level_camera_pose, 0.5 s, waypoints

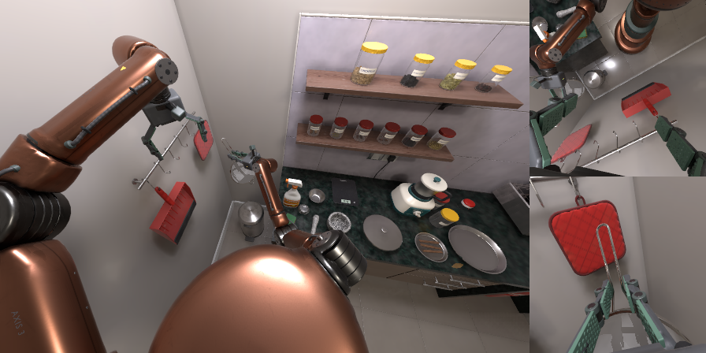R -190 755 741, -79 26 55, 57 -1 82, 24. L -273 416 436, 0 100 0, -82 0 -57, 138. Camera 1076, 0 79 61, 100 0 0
R452689435421526555557499582024 L432604359500600500418500443138

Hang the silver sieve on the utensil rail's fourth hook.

R434654406418557496508518598000
